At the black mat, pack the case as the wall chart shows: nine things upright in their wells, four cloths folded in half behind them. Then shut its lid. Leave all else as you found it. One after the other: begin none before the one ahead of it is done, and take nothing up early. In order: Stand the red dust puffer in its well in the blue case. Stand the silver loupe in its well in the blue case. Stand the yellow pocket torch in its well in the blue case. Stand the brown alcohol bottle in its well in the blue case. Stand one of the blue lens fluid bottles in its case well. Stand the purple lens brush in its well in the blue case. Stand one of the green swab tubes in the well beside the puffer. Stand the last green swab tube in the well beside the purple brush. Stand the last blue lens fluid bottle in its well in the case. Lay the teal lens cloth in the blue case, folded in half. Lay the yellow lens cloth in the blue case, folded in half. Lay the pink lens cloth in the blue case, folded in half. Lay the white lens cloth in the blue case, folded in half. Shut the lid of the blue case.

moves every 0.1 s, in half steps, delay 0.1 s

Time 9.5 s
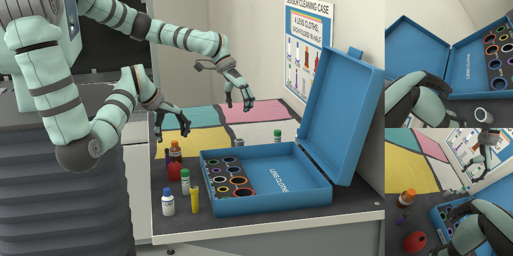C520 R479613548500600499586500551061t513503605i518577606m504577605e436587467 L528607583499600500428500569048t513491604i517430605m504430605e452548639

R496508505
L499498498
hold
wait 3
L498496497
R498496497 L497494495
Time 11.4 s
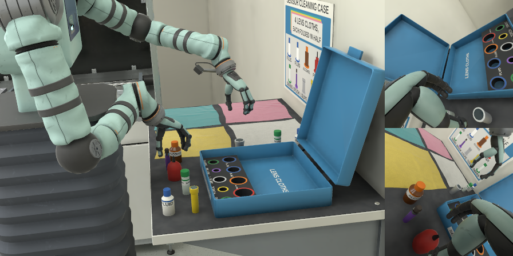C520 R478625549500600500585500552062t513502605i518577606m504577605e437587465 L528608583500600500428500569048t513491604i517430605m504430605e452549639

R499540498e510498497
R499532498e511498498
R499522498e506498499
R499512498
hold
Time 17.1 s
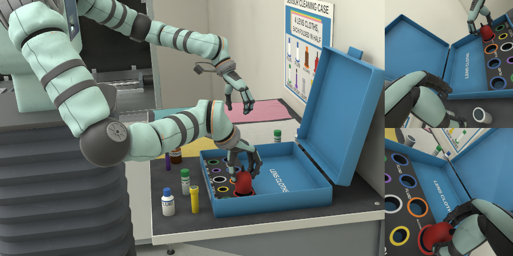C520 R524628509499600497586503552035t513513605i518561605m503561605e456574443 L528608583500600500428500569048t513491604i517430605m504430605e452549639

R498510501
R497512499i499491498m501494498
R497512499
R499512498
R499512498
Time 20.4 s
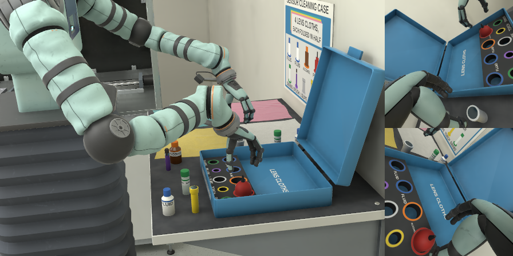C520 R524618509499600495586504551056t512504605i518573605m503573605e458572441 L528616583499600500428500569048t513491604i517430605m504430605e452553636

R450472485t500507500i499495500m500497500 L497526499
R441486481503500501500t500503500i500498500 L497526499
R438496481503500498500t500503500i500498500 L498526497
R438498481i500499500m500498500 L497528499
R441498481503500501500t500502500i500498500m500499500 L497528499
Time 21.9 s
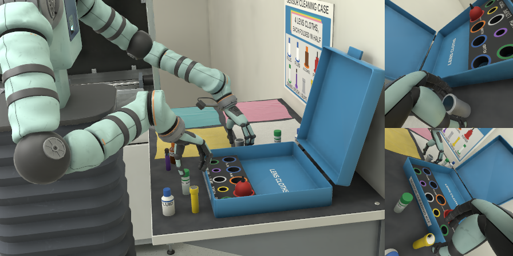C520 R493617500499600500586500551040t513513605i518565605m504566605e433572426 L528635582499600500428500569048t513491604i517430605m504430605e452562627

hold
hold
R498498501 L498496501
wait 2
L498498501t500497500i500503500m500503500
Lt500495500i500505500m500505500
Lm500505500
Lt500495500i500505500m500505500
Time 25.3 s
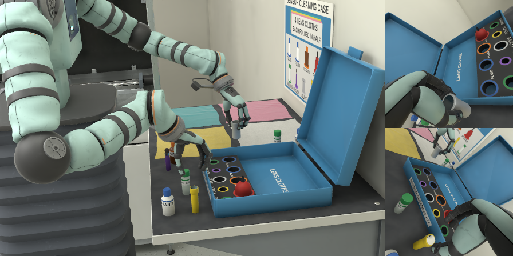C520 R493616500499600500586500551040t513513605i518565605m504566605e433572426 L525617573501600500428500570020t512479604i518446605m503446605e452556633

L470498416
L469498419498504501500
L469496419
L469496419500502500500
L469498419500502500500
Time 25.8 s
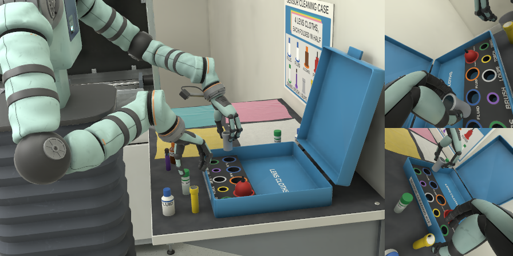C520 R493617500499600500586500551040t513513605i518565605m504566605e433572426 L516618550500600500430500571020t512479604i518446605m503446605e453562624

L469498419499502498500
L471500422499502498500
L475516438500502500500
L482532457500502500500
L491530480
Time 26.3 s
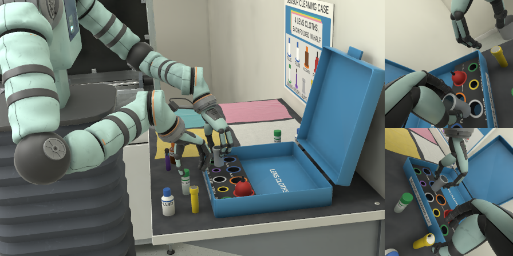C520 R493617500499600500586500551040t513513605i518565605m504566605e433572426 L509621530500600500431500573020t512479604i518446605m503446605e454568610

L495520496
L497508502
Lt502489498
L498498501
hold
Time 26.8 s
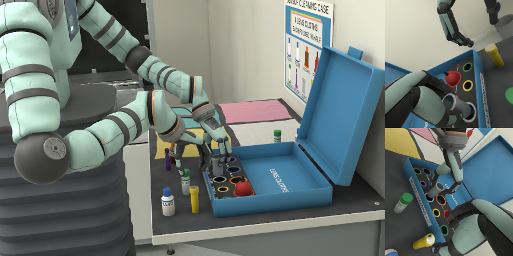C520 R493617500499600500586500551040t513513605i518565605m504566605e433572426 L509625529500600500431500573020t513479604i518446605m503446605e453570607

hold
L498498501
L501502502
L502506503
L502510503499500503500
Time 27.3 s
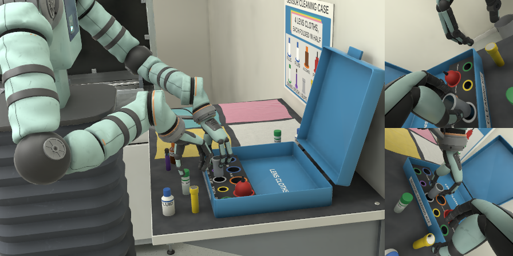C520 R493617500499600500586500551040t513513605i518565605m504566605e433572426 L509626528500600500431500573020t513479604i518446605m503446605e453570606

L501514502
L500514500
L498514501
L498514501
L498514501
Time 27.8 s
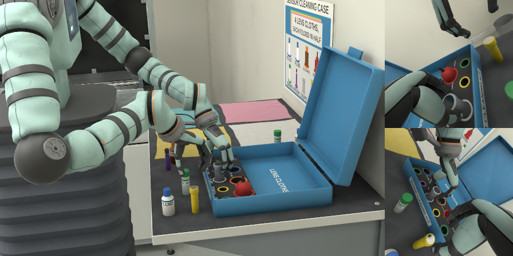C520 R493617500499600500586500551040t513513605i518565605m504566605e433572426 L510631528499600500431500573020t513479604i518446605m503446605e453570605

L497514502
L497510502
L498504501t500489498
L497500499
hold
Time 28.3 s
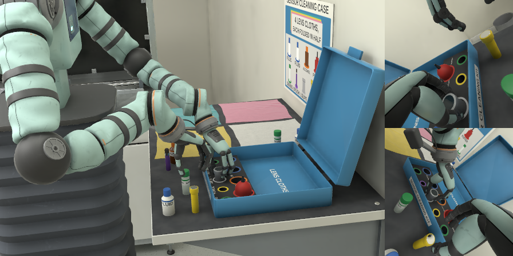C520 R493617500499600500586500551040t513513605i518565605m504566605e433572426 L510634528499600500431500573020t513479605i518446605m503446605e453571603

hold
hold
Lt500491498i499506498m500503499
Lt500497500i500502500m500501500
Lt500501500i500499500m500499500
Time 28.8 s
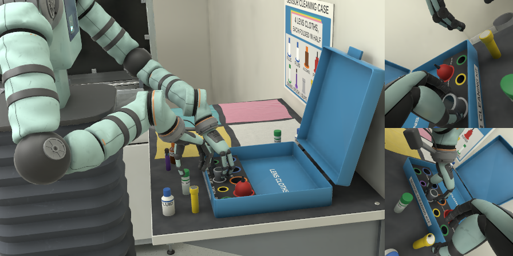C520 R493617500499600500586500551040t513513605i518565605m504566605e433572426 L510634528499600500431500573020t513479605i518446605m503446605e453571603

Lt500501500i500499500
Lt500502500i500498500m500498500
Lt500502500i500497500m500497500
Lt500505500i500494500m500493500
Lt500507500i500491500m500490500
Lm500492500
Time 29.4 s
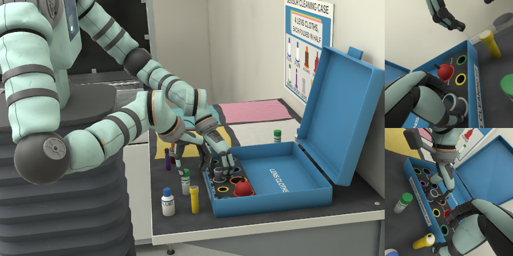C520 R493617500499600500586500551040t513513605i518565605m504566605e433572426 L510634528499600500431500573028t513482605i518441606m503442606e453571603

Lt500503500
hold
hold
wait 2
L498488501
R497500502 L498478501
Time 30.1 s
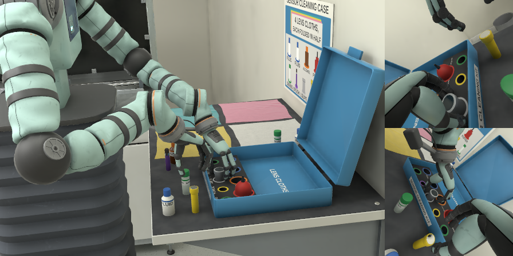C520 R493617500499600500586500551040t513513605i518565605m504566605e433572426 L510634528499600500431500573041t513487605i518434606m503434606e453571603

R497502502 L497464502
R498504501 L497450502
R498506501 L499436503
R498508501 L496430505
R498508501501500497500 L487438517500496500500
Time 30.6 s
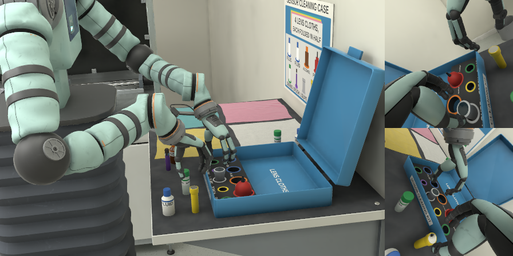C520 R493619500499600500586501551040t513513605i518565605m504566605e432573426 L510621529499600500431500573041t513487605i518434606m503434606e454569607

R497508502 L476448535500492500500
R497508502i500501500 L466468550500490500500
R497508502 L461486557500486500500
R498508501 L459496561500486500500
R498508501 L456498560500486500500
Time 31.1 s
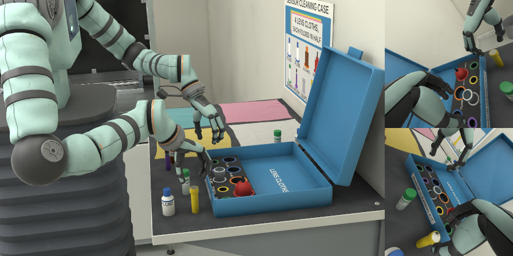C520 R493622500501600500586499551040t513513605i518566605m504566605e431573426 L502612540500600499425501566041t513487605i518434606m503434606e449569618

R498508501 L458498559501486502500
R498508501 L458498559501486502500
R498508501 L458498559502486499500
R498508501 L461496560502486499500
R497508499 L458496559500486500500
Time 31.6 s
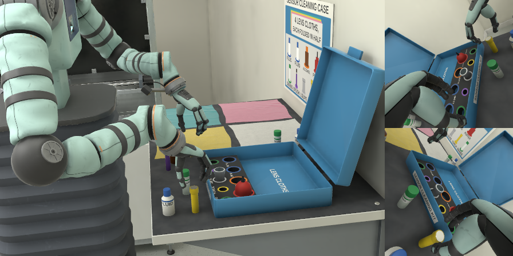C520 R493625500501600501586499551041t513513605i518566605m504566605e431574427 L491612557500600499416501555041t513487605i518434606m503434606e434570632

R497508499 L458496559500486500500
R498508501 L460498558501486502500
R498508501 L461500557501486502500m500499500
R500508500 L467508547502488499500
R499506498 L474518536502490499500
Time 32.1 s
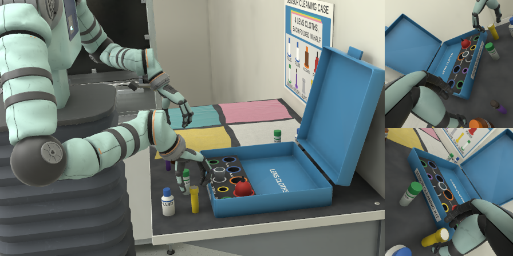C520 R493628500501600500586499551041t513513605i518566605m504566605e430574428 L480612573500600500410500543041t513487605i518434606m503434606e418566643

R499502498 L486520520
R500502500 L494518506e496496505
R500500500 Le504498502
hold
hold
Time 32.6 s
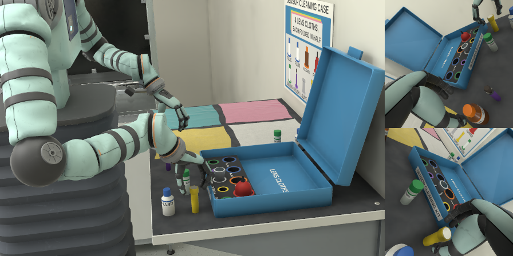C520 R493629500501600500586499551041t513513605i518566605m504566605e430575428 L478616577501600500409500540041t513487605i518434606m503433606e412565645

hold
Rt500503500i500497500m500497500
Rt500505500i500495500m500495500
Rt500505500i500495500m500495500
Rt500505500i500494500m500495500 L500498500
Rt500505500i500494500m500495500
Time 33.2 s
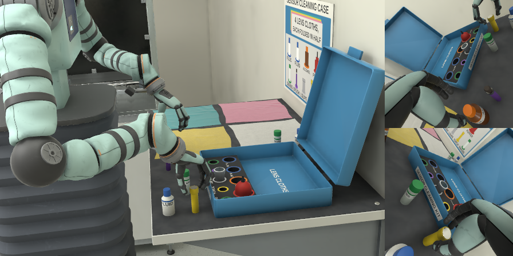C520 R493629500501600500586499551032t513517605i518561605m504561605e430575428 L478616577501600500409500541041t513487605i518434606m503433606e412565645

Rt500505500i500494500m500495500
Rt500505500i500494500m500495500
Rt500505500i500494500m500495500
Rt500505500i500494500m500495500
Ri500494500m500494500
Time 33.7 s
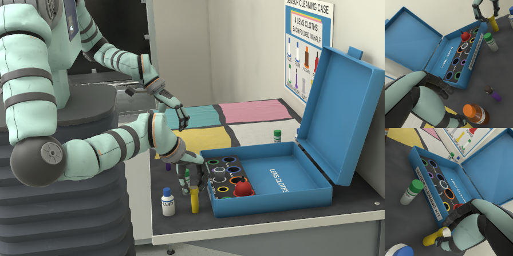C520 R493629500501600500586499551018t513523605i518553606m504554606e430575428 L478616577501600500409500541041t513487605i518434606m503433606e412565645

Rt500504499i500498499m500499499
Rt500509497i500496498m500499498
Rt501514496i499494497m500498498
Rm500496498
Rt501511497i499493498
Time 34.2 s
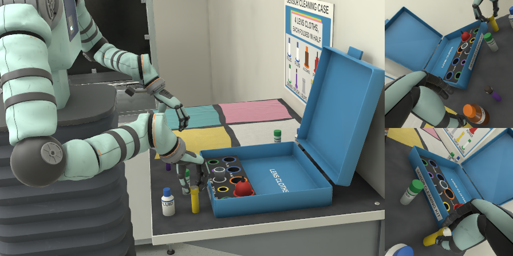C520 R493629500501600500586499551015t513525605i518551605m503554605e430575428 L478616577501600500409500541041t513487605i518434606m503433606e412565645

Rm500495499
hold
hold
R498488501
R498478501
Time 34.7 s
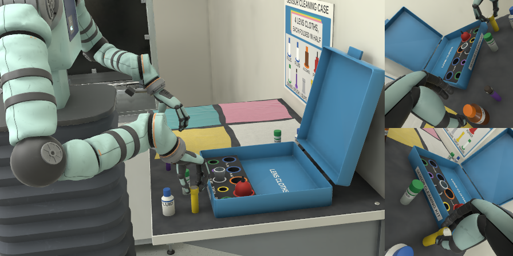C520 R493629500501600500586499551015t513525605i517551605m503553606e430575428 L478616577501600500409500541041t513487605i518434606m503433606e412565645

R500460500
R502444499
R506434506e525488492
R516434516
R537458532
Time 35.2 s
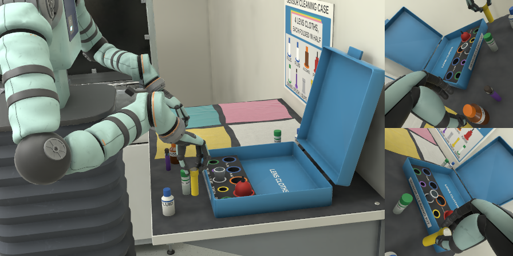C520 R494615501501600500586499551015t513525605i517551605m503553606e433573426 L478616576501600500409500541041t513487605i518434606m503433606e412565645

R552482546498498501500
R559494554
R558500552
R543516538
R526532522
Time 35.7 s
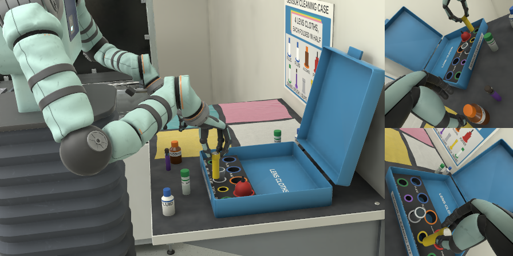C520 R508613514500600500585500552014t513525605i517551605m503553606e448575438 L478617577500600500409500541041t513487605i518434606m503433606e412565645

R510530510
R501520502
R497510499
hold
hold
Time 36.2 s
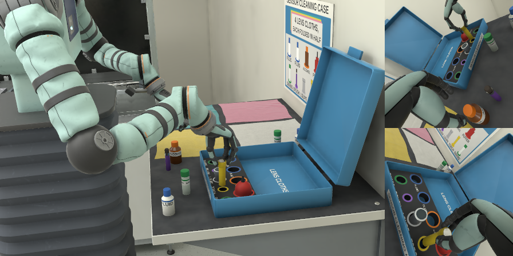C520 R511619516500600500585500552014t513525605i517551605m503553606e450577442 L478616577501600500409500541041t513487605i518434606m503433606e412565645

hold
R499498498
R499502498
R498506497499500498500t500511497m501495498
R496510498498500497500
R497512499
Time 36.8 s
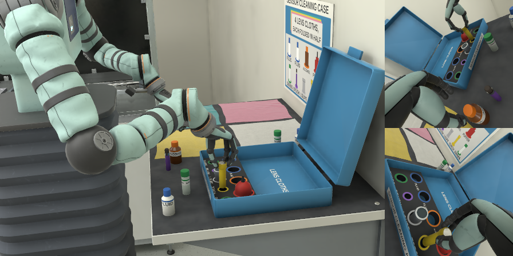C520 R511621515501600499585500552014t513525605i517551605m503553606e449577442 L478616577500600500409500541041t513487605i518434606m503433606e412565645

R498512501
R500512500
R499512498
R497512499
R497512499
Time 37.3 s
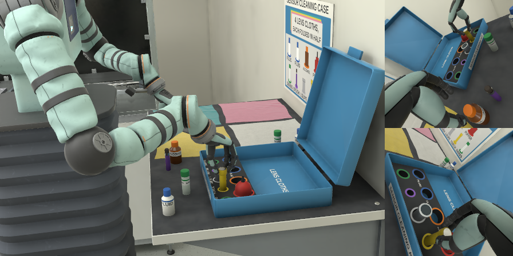C520 R511625515502600499585499552014t513525605i517551605m504553606e448578443 L478616577500600500409500541041t513487605i518434606m503433606e412565645

R499508498
R499504498
hold
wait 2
Rt500505499i500497499m500497499
Rt500501500i500499500m500499500
